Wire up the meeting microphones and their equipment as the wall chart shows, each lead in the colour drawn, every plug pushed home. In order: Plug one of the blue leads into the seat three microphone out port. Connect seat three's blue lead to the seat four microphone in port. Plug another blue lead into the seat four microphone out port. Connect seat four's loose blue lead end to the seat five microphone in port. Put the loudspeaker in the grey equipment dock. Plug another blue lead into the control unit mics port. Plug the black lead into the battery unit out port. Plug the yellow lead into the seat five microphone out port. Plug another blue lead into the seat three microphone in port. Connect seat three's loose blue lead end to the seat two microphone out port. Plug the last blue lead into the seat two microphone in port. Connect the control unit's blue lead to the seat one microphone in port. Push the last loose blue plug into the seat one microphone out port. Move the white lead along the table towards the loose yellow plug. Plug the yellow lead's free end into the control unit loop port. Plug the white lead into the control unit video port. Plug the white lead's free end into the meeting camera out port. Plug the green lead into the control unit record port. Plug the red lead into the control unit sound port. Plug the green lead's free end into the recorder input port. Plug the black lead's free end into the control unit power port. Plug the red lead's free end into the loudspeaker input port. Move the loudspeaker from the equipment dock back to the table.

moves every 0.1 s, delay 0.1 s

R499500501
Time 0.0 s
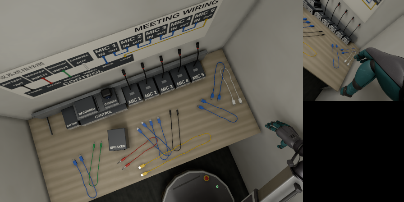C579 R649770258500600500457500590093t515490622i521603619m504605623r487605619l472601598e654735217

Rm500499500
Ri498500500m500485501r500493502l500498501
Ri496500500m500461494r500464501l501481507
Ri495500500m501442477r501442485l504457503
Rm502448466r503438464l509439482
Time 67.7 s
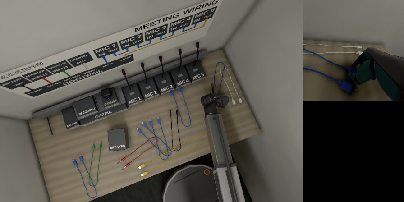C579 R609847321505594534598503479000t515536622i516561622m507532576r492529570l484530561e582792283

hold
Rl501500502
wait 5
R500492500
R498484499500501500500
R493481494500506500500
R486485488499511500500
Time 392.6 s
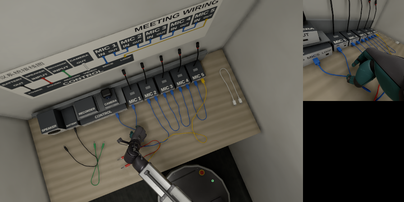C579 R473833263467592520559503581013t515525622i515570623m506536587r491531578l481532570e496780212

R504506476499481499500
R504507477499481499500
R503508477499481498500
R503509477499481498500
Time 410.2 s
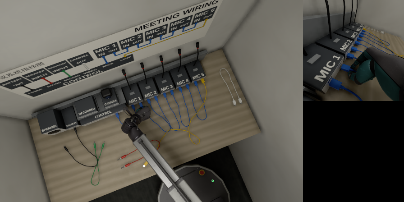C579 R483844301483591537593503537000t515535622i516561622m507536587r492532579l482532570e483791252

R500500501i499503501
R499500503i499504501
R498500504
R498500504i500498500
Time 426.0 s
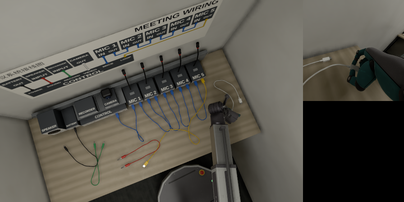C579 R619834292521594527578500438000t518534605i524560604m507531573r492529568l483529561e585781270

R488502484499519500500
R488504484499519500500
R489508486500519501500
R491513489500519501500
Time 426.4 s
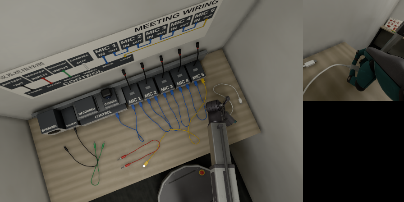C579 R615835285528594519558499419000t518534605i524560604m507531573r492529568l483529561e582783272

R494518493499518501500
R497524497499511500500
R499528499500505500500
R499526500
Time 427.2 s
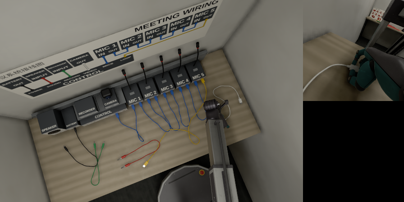C579 R613850282531594513540500408000t518534605i524560604m507531573r492529568l483529561e584795276

hold
hold
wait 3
R500501501
R500502501
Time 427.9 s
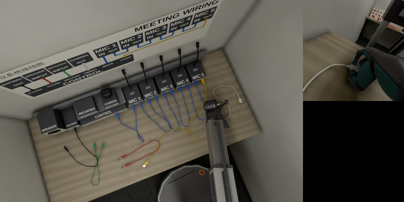C579 R613850282531594513540500408000t518534605i524560604m507531573r492529568l483529561e584795276

R500503500
R500503500
hold
hold
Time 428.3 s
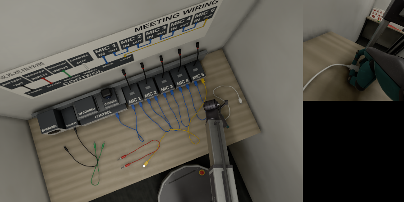C579 R613851282531594513540500408000t518534605i524560604m507531573r492529568l483529561e584796276

R500501500
hold
hold
hold
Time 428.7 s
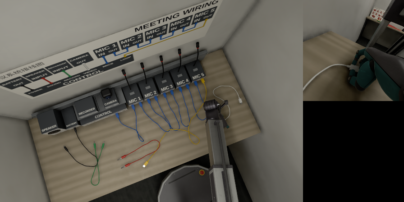C579 R613851282531594513540500408000t518534605i524560604m507531573r492529568l483529561e584796276

R499500501t502511493i498490494r500500498l500500502
Rt500504498i499497498r500500499l500500501
Rt500499500i500501500r499500500l501500500
Rr499500500l501500500
Rt501498500r499500500
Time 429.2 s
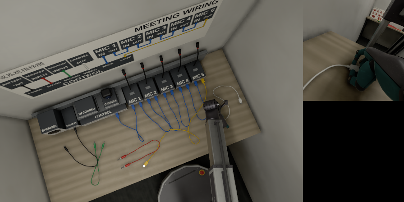C579 R613851282531594513540500408000t517534605i525562604m507531573r492529568l482529562e584796276

Ri500501500r501500500
Rt500496500i499503501m500501504r500501503l501501502
Rt499494500i496506501m500502508l500502504
Rt500495500i495505501m500502509r499500503l500501504
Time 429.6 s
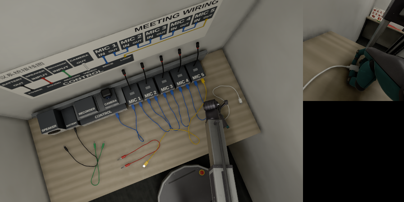C579 R613851282531594513540500408001t518532605i525563604m507532573r493529569l483529562e584796276

Rt500498499m500503509r499501503
Rm500503506r500501503l501501502
Rt500501499i498500500m500502504r500501503l501501502
Rm500501503r500501503l501501502
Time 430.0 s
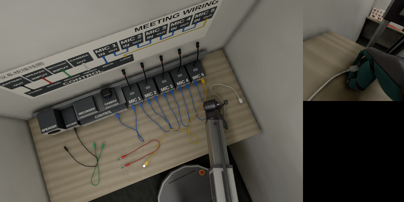C579 R613851282531594513540500408009t518527604i520568605m507535585r492530574l482530566e584796276

Rr499501503l500501502
R499499500i499500500l500501502
R497493499l500501502
R495487498l500501502
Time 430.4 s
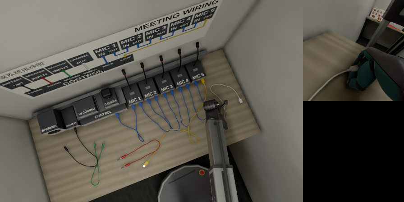C579 R613851282531594513540500408009t517528604i518568605m507536587r491531577l482531568e583795276

R494483498l500501502
R494482498i500499500
R496488499
hold
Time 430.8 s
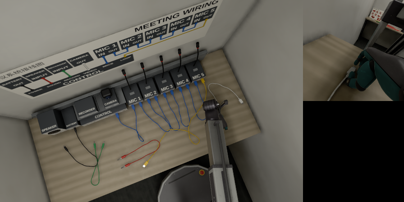C579 R610844281531594514540500409009t518528604i518568605m507536587r491531578l482532570e581790274

hold
hold
hold
R501500499499492500500
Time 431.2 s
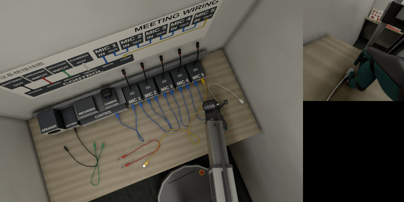C579 R610844281531594513540500408009t518528604i518567605m507536587r491531578l482532570e581790275

R501500498499485500500
R501500497500481500500
R500501498501481500500
R500501498500481499500
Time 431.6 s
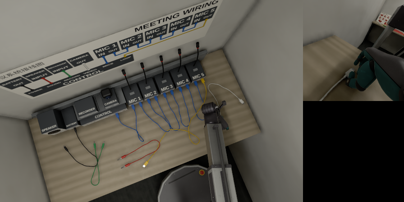C579 R611844280528594519558499419009t518528604i518567605m507536587r491531578l482532570e579790266

R501500498500481499500
R501500497500481500500
R501500497500481500500
R502500498500481500500
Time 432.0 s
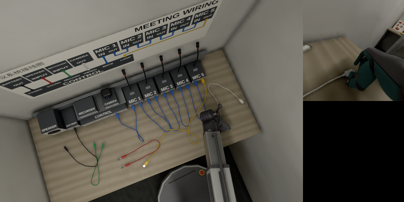C579 R611844279522594526578499438009t518528604i518567605m507536587r491531578l482532570e578789256

R502500498500481500500
R501500498501481500500
R501500497501481500500
R501500498500481500500
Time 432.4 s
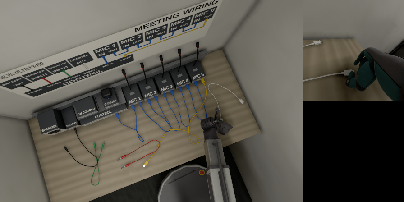C579 R611844279515594530591499458009t518528604i518567605m507536587r491531578l482532570e579789249

R502501498500481500500
R502501498500481500500
R501500498501482500500
R501500498501482500500
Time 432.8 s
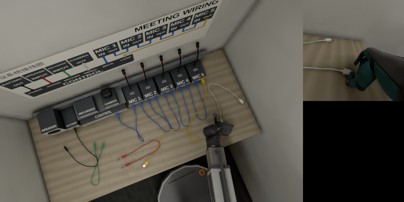C579 R612844277506594533599499485009t518528604i518567605m507536587r491531578l482532570e582789239

R502500498500482500500
R501500499500489500500
R500500500500496500500
hold
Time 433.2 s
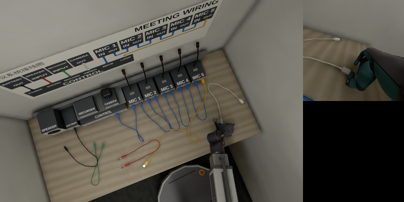C579 R612844277498594534600499508009t518528604i518567605m507536587r491531578l482532570e585788231

hold
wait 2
R500501501
R501501501
hold
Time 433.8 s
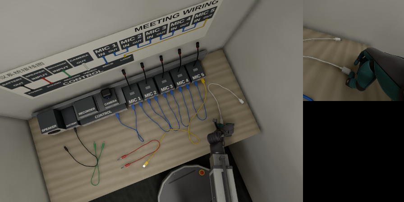C579 R612844277498594534600499508009t518528604i518567605m507536587r491531578l482532570e586788231

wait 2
R499501502
R499502504
R499503505
R499503505
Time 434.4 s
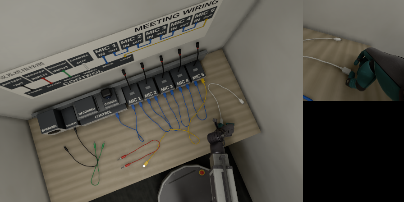C579 R612845278498594534600499508009t518528604i518567605m507536587r491531578l482532570e586789232

R499503505
R499503506
R499503506
R499503505500501500500
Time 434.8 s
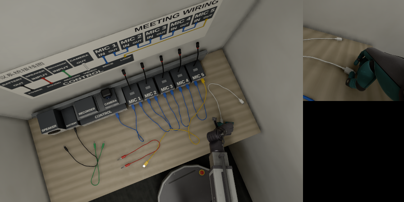C579 R612846279498594534600499508009t518528604i518567605m507536587r491531578l482532570e585790234

R499503505
R499503505
R500503505
R500504505
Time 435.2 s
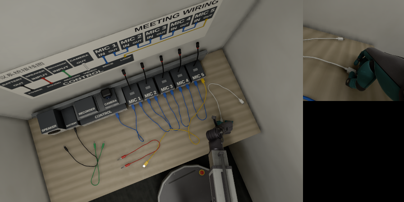C579 R611847281498594534600499507009t518528604i518567605m507536587r491531578l482532570e585791236

R499504504
R499504504
R499505503
R500506502
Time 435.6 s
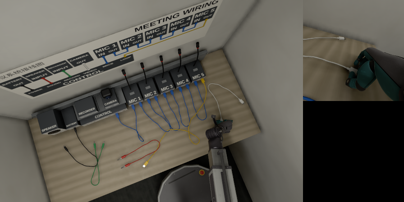C579 R611849283498594534600499507009t518528604i518567605m507536587r491531578l482532570e585793238

R500505501
R500505501
R500505501
R500504500
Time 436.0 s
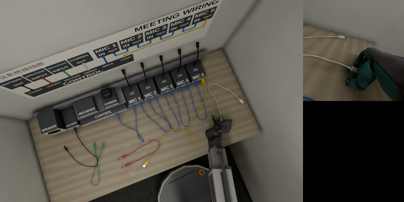C579 R611851283498594534600499507009t518528604i518567605m507536587r491531578l482532570e585795238

R500503500
R499503501
R499503501
hold
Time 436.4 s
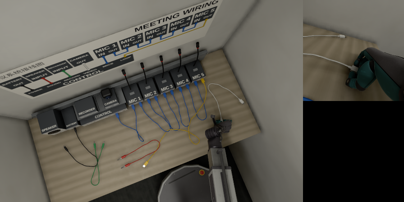C579 R611852283498594534600499507008t518528604i518567605m507536587r491531578l482532570e585795238

hold
Rt500503500i500497500
Rt500505500i500496500
hold
Ri501496500
R500502501i501496500
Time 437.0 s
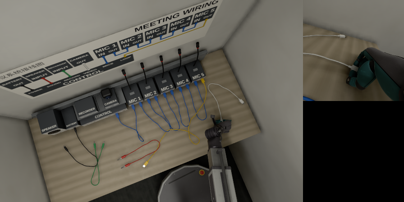C579 R611852283498594534600499507003t518532603i518564604m507536587r491531578l482532570e585795238

Rt500502501i501496500
Rt500503499i501495498m500500498r500499498l501500500
Rt501509495i502490494m500499496r501499496l501499497
Rt501515492i503486490m500498496l502499496
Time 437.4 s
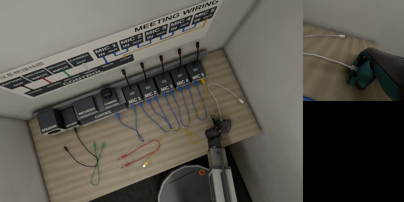C579 R611852283498594534600499507000t518533603i519561604m507536585r491531577l482532569e585795238

Rm500498496r500499496
Rt501517491i503485491m500498496r500499496l502500496
Ri503486492m500498496r500499496l501499496
Rm500499496r500499496l501499496
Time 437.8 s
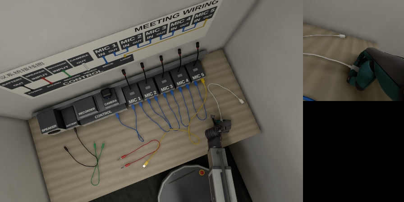C579 R611852283498594534600499507000t518534604i519560603m507533580r492530573l484531563e585795238

Rm500499496r500499496l501499496
Rm500499496r500499496
Rm500499496r500499496l500500498
Rl501499504
hold
Rm500500499l501500504
